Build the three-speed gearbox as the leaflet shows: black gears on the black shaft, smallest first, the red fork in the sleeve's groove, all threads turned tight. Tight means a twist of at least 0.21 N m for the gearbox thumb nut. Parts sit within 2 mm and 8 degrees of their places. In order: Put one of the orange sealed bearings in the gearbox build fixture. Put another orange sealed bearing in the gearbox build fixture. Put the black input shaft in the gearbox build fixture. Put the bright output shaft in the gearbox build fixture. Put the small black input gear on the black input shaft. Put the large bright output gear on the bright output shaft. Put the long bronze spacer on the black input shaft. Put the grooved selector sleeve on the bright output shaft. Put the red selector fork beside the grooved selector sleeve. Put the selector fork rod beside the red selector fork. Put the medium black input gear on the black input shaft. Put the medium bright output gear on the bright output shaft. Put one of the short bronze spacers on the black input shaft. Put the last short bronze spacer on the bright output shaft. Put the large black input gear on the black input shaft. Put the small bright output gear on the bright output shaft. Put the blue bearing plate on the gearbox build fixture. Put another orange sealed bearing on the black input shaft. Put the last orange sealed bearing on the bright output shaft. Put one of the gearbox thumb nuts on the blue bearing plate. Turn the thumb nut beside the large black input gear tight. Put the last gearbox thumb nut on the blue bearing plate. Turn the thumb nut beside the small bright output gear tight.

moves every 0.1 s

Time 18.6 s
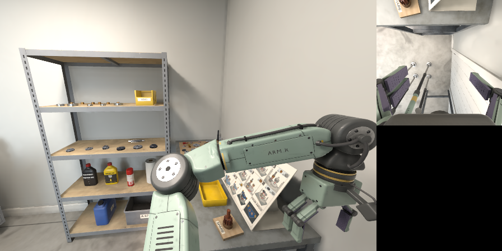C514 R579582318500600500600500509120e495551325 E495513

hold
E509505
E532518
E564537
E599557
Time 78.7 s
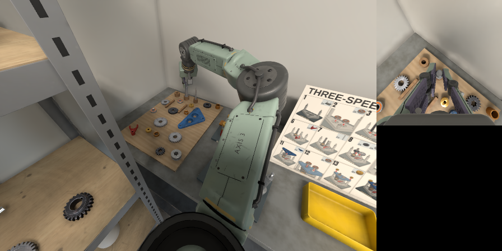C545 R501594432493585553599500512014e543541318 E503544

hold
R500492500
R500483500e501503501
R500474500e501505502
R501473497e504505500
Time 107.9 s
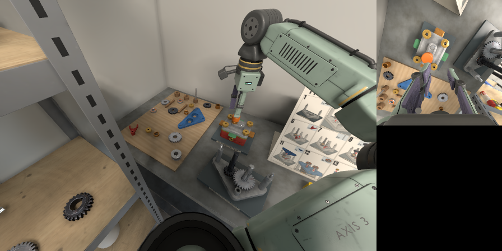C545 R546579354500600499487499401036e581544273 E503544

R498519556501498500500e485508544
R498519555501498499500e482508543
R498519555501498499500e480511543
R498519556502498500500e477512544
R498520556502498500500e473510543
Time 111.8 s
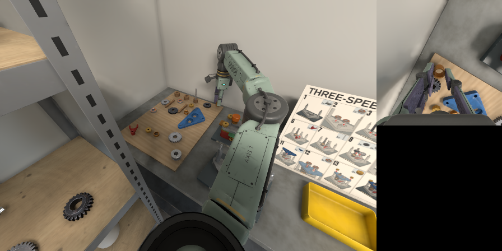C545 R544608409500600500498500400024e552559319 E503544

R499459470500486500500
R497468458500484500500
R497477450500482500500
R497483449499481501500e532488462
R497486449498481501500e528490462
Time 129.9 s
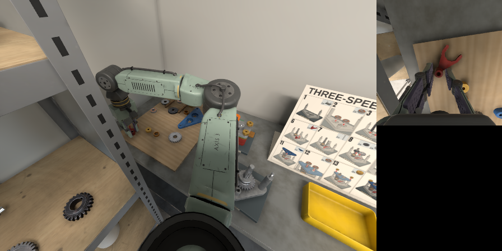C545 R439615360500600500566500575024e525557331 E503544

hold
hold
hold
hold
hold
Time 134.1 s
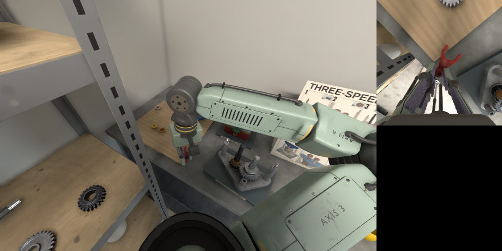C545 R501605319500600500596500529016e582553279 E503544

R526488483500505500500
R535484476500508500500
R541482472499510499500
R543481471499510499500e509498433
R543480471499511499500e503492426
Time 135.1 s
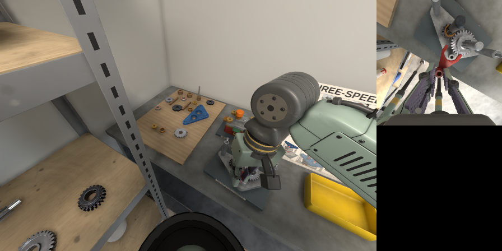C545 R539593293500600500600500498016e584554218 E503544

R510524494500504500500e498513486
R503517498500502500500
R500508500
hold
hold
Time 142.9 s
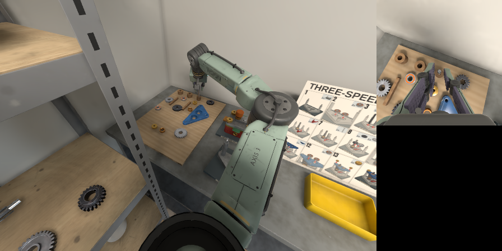C545 R519600430510585552598500481020e554559317 E503544

R501510506
R501504503
hold
hold
R500500500500500500480
hold
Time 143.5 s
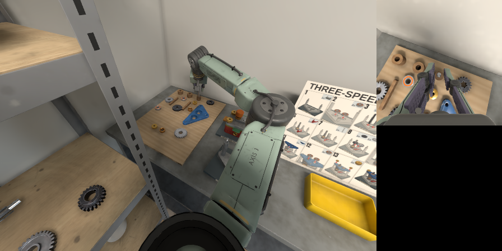C545 R519602431510585552598500481018e554560318 E503544

hold
hold
hold
hold
hold
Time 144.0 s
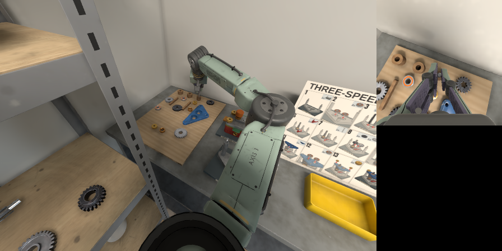C545 R519602431510585552598500481007e554560318 E503544

hold
hold
hold
R500492500
R500483500e496489500
R500475500e495486499
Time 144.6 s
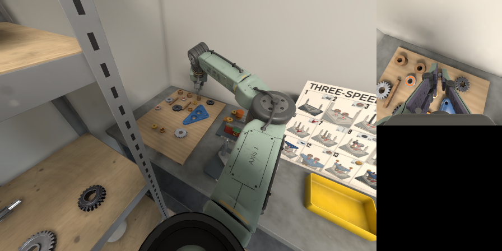C545 R519598431510585552598500481006e553559318 E503544

R500474497e496486499
R503478484500498500500e510488489
R506484469500495499500e525489477
R509491456500494500500e535492468
R508495448499493500500e538495462
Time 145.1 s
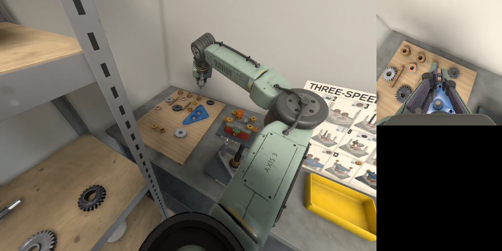C545 R522589417507584553599500487006e561552310 E503544

R507498444499492500500e537497459
R505498444499492500500e534498458
R504497444499492501500e531499457
R503497444499491501500e527502458
R503496443499491500500e525503456
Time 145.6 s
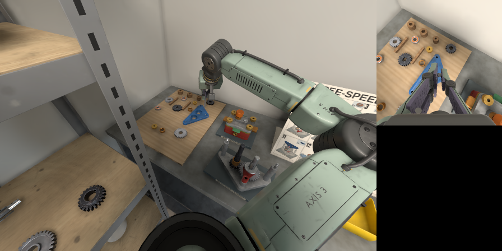C545 R524587388499584554600500502006e578552288 E503544

R503494444499490500500e522504456
R502492445499490500500e519506457
R503492444499490500500e518510455
R504491444499489500500e516512454
R505490444499488500500e514515454
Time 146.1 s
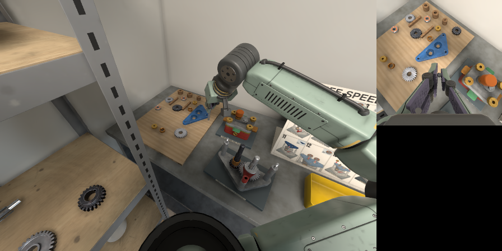C545 R525583360490584553598500520006e588555264 E503544

R506489445499488500500e511518456
R508489446499487500500e509522457
R510489447499486500500e507525458
R512489446499485501500e504528459
R516490446499485501500e502532460
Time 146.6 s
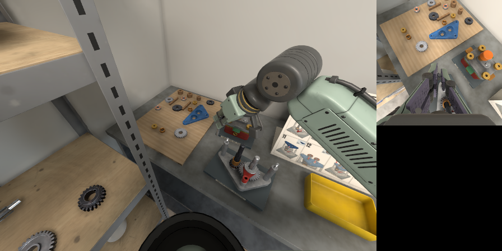C545 R530577332477584549590500543006e592567241 E503544

R518492448499484500500e500534465
R521495449499483500500e497534466
R524499450499483500500e494533469
R527503453499484500500e492532470
R527508457499484500500e489524464
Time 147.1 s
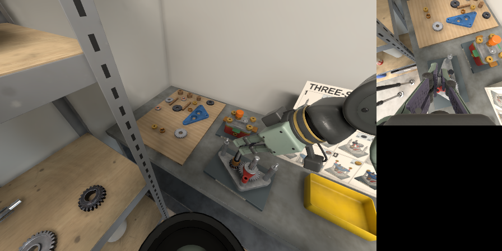C545 R542576306465584540575500566006e590585223 E503544

R522514467499487500500e487514463
R515518479499492500500e487507466
R507518490e491506481
R502515497e496510493
R500508500500499499500e499506499
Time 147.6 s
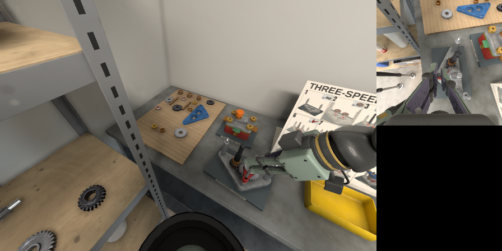C545 R547584298461585536568500574006e585591210 E503544

R500502500
R501500500500500500500
hold
hold
R500502500
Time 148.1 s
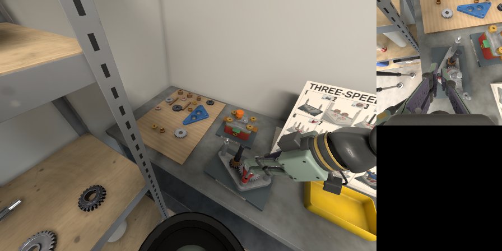C545 R547584298461585536567500574006e585592210 E503544

R500504500
R501506500
R501506500
R501506500
R500506500
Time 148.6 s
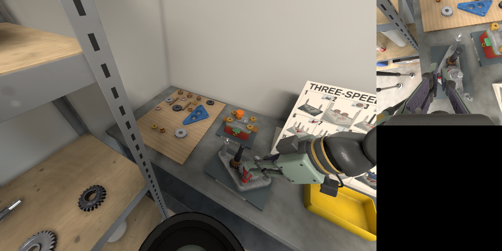C545 R547587298461585536567500574006e584595210 E503544

R500506500
R500506500
R500506500
R500506500
R500506500
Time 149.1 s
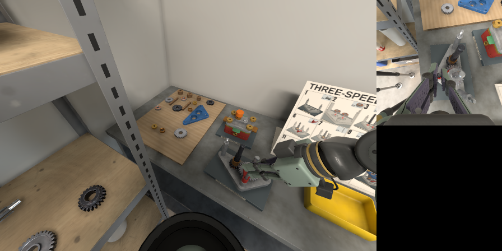C545 R547591298461585536567500574006e583598209 E503544

R500506500
R500506500
R500507500
R500506500e498502496
R500505500
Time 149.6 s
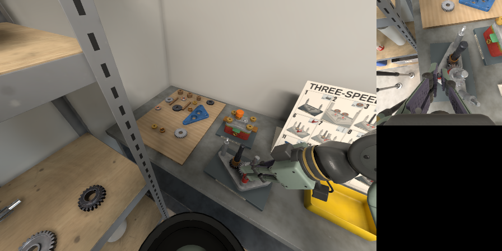C545 R547594298461585536567500574006e583600209 E503544

R500506500
R500506500
R500506500
R500506500
hold
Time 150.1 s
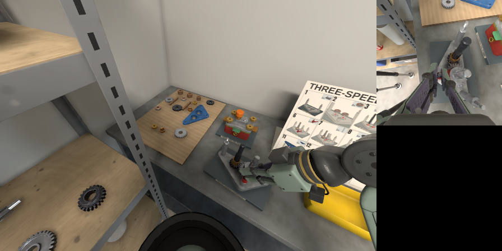C545 R547597298461585536567500574006e582602208 E503544

R500502500
hold
hold
R500500500
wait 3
R500500500500500500511
hold
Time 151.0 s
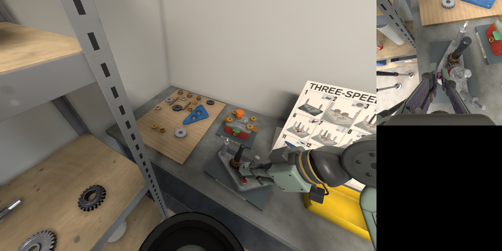C545 R547597298461585536567500574010e582603208 E503544

hold
hold
R500499500
R500493500
R500485500
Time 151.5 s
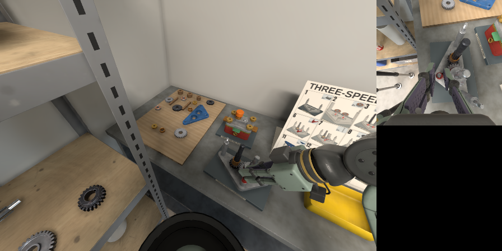C545 R547595298461585536567500574018e582602208 E503544

R501473500
R500463500e509467506
R499465502e508468506
R498472505500500500539e507474509
R495484517e508481517
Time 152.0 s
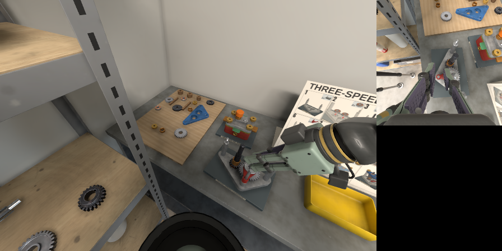C545 R547579300461585536567500574020e586588212 E503544

R491493531501499501500e511484526
R486501544e512485534
R485506549500500500500e512484540
R484509551499501499500e510484544
R483514551499501498500e508488545
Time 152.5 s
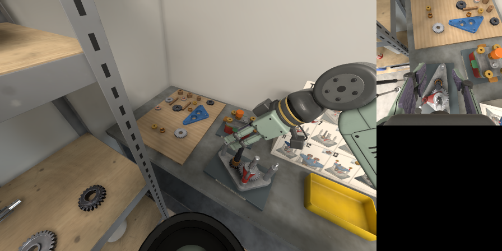C545 R540581323461585534567501574057e592580230 E503544

R483515552498502497500e505483546
R484516550498502496500e502483545
R484516550496503495500e498479551
R484516550495503494500e494476553
R483516551493504492500e489472557
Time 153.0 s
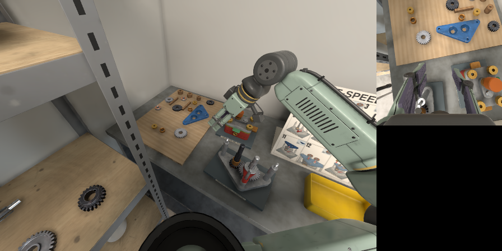C545 R531589349469591528570501572057e592569256 E503544

R484516550492504490500e483472560
R483514549490503489500e475471565
R482511549489502488500e467473567
R482509549490501488500e461477565
R482507550491499489500e456483563
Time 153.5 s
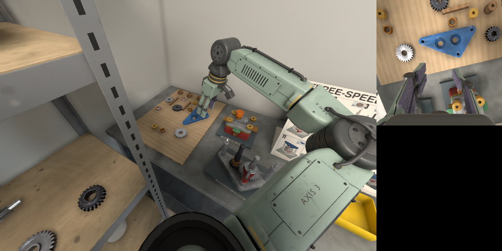C545 R522595375489599511572501569057e578555290 E503544

R484506549492497491500e454491557
R483506549494495492500e452497552
R484509551496493494500e450503549
R485512550497493495500e450507543
R488516543499494497500e457510535
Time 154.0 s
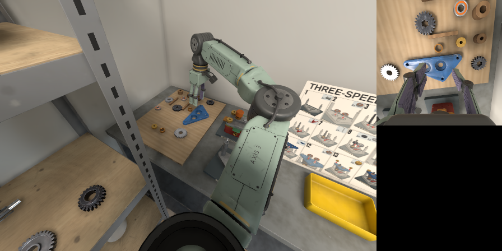C545 R514599400499600500565501576057e553554317 E503544

R490519533500495498500
R496518520
R499515508501499499500
R501510502
hold
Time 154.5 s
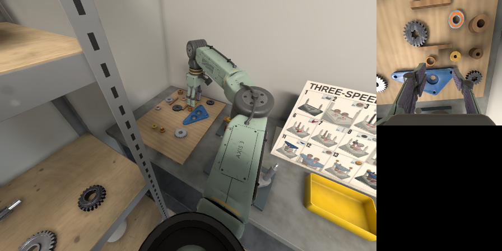C545 R512606408500600500562500578057e544559324 E503544

hold
hold
B503499498
B514495490
B528489481
B537485474
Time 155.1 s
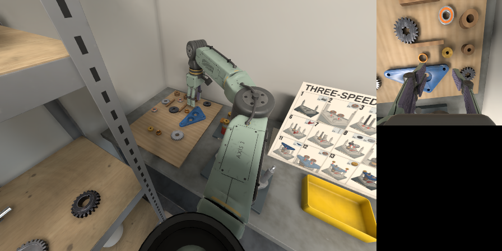C544 R512605408501600501562499578057e545559325 E503544

B535485476
B522491485
hold
hold
hold
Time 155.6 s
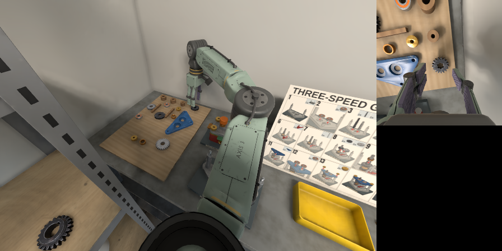C545 R512606408500600500562500579057e544559324 E503544

hold
hold
hold
hold
R501507502
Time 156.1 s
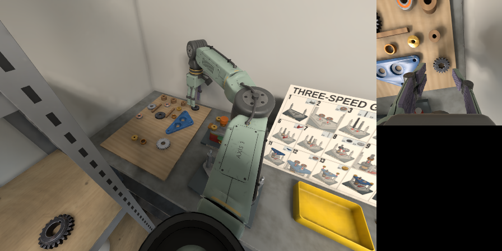C545 R512606408500600500562500578057e544559324 E503544

R502514503
R502520503
R502521503
R501518502
R500511501
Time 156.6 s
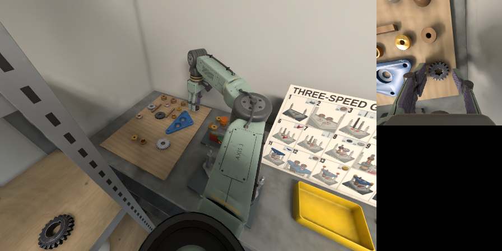C545 R513615409500600500562500578057e545564325 E503544

hold
hold
hold
R500500500500500500480
hold
hold
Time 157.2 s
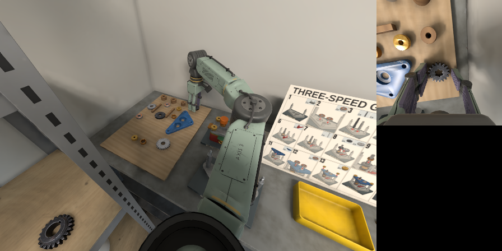C545 R513616409500600500562500578049e545564325 E503544

hold
hold
hold
hold
hold
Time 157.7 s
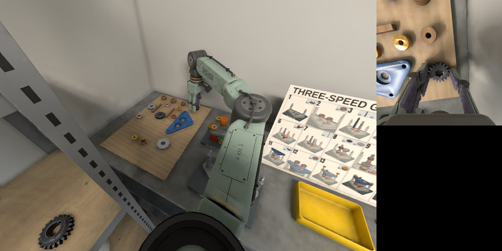C545 R513616409500600500562500578046e545564325 E503544

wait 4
R500500499
hold
hold
hold
R499492500
R499482499
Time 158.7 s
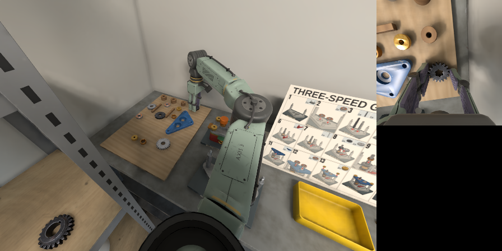C545 R513615409500600500562500578046e545564325 E503544

R500466496500501500500e497481497
R502455491500502500500e499475494
R504452481500502500500e509473487
R505457470500502500500e520476480
R507466458500503500500e530479474
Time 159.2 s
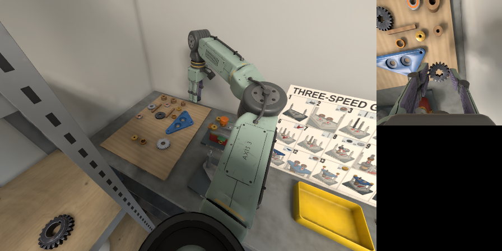C545 R514595401500600501564499577046e549553319 E503544

R508476451499503500500e535485468
R509484447499503501500e536488465
R509488446498504501500e534490463
R510489444498504500500e532491461
R509489445499503500500e528492462
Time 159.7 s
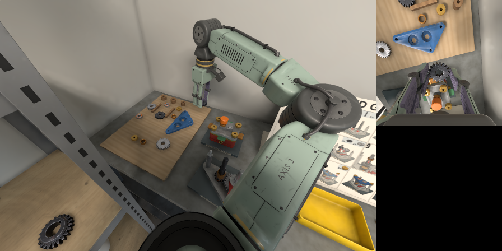C545 R518585375500600501569499573046e566546301 E503544

R509490444499503500500e527493459
R509489444499504501500e524494459
R509489444498504501500e521495459
R509489444498504500500e519496458
R509489444499503500500e517497456
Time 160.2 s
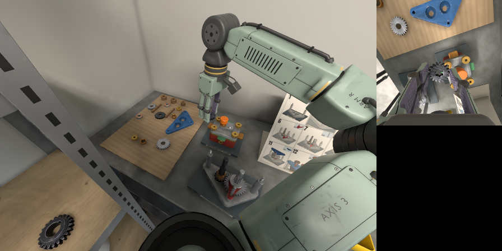C545 R523580346500600501573499568046e578543279 E503544

R509489446499503500500e515499456
R509489445499503501500e514501454
R509490445499503501500e512504455
R509490445499503500500e510505454
R508492448499503500500e507507457
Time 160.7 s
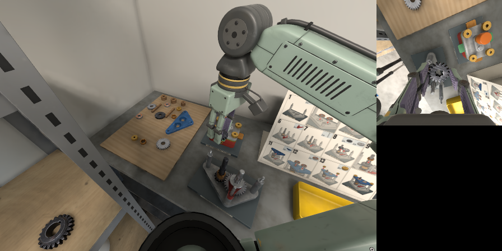C545 R527574318500600501577499564046e585543255 E503544

R507501457e506510464
R505512469499502501500e506514473
R503516483e505513484
R501514493e503509493
R500508499499500500500
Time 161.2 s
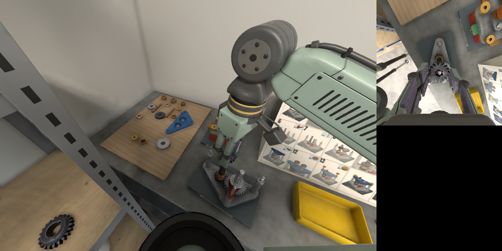C545 R529579304500600500578500562046e588549242 E503544

hold
hold
hold
R501503500e499498495
R501507500e498496491
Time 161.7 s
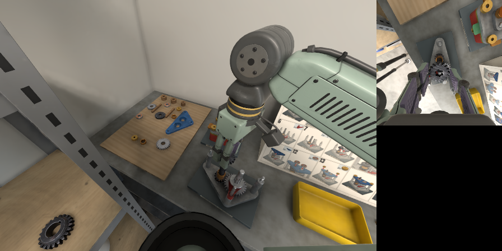C545 R529580304500600500578500562046e587549242 E503544

R501512500e497494488
R500517500e498497490
R500523500
R500527500
R500523500
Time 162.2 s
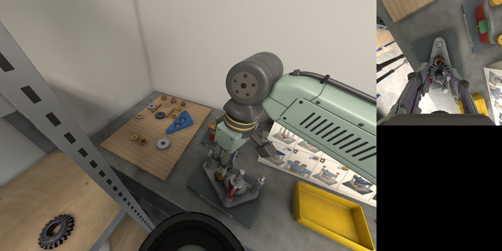C545 R529590304500600500578500562046e588550238 E503544

R500518499
R500517500
R500519500e502506498
R500517500
R500512499
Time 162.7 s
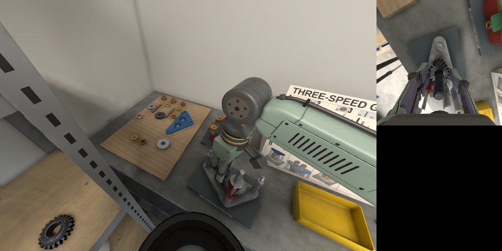C545 R529600304500600500578500562046e589554238 E503544

R500505500
hold
hold
R500501500500500500510
R500501500500500500507
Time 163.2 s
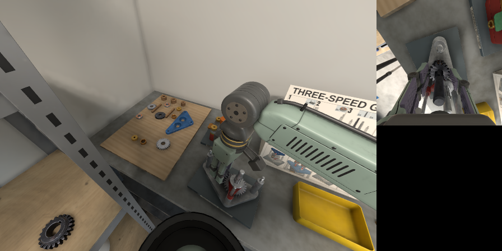C545 R529601304500600500578500562047e589555238 E503544

hold
hold
R500496500
R500489500
R498477502
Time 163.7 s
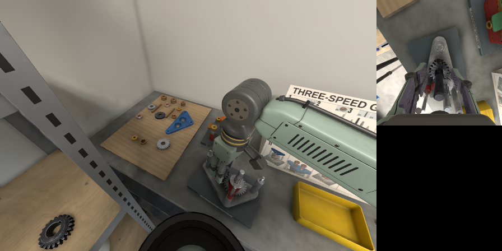C545 R529598304500600500578500562053e589555238 E503544

R495464504e493479507
R486463510500500500519e491472517
R474470520e489470534
R464484528e491482555
R458496531e488486561
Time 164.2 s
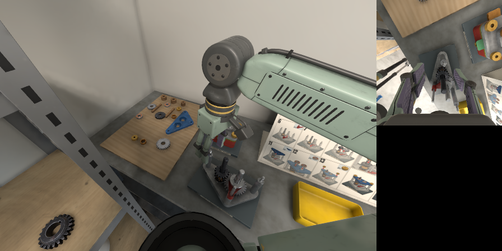C545 R517584313500600500578500562068e585543252 E503544

R457503531e486493562
R456507532e482497563
R457510533e480506564
R458512532e477509560
R459513531e474507554
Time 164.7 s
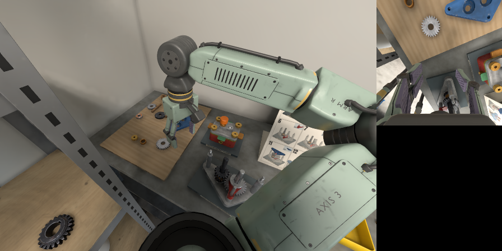C545 R495588330500600499578500562072e575542285 E503544

R457513532e471513555
R460517530e471514548
R464526528
R472531522
R481535514
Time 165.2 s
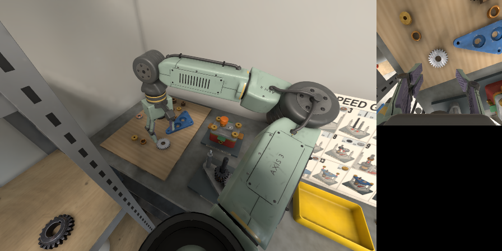C545 R477600343501600499578500562072e561547308 E503544

R491530507
R497522503
R500511501
R500505500
hold
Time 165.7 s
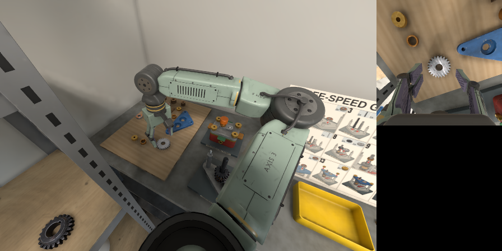C545 R476608344500600500578500562072e560552311 E503544

hold
R500505500500498500500e501499499
R500511500500495500500
R500517500500495500500
R500519499500496500500
R500515500
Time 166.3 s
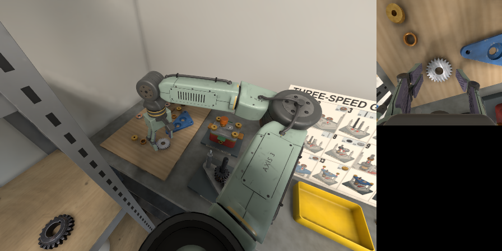C545 R476614344500600500574500567072e560555312 E503544

R500508500
R500503500
hold
hold
R500500500500500500480
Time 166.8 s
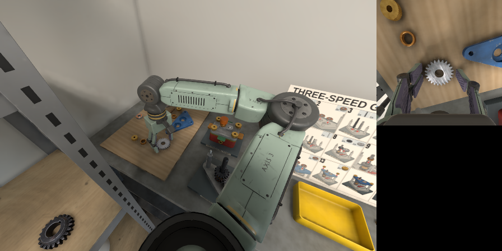C545 R476617344500600500574500567072e560556312 E503544

hold
hold
hold
hold
hold
